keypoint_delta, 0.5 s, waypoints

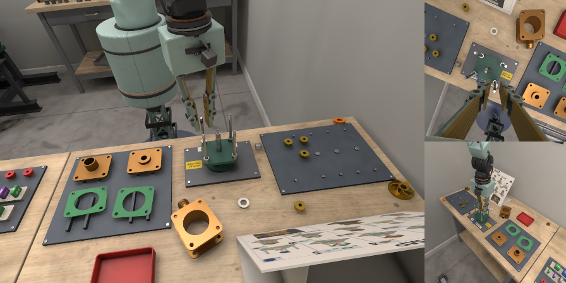R -55 408 491, 0 100 -1, -93 0 -37, 25. Camera 563, -5 71 70, 100 7 0

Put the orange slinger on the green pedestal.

R561450520521500508475500492
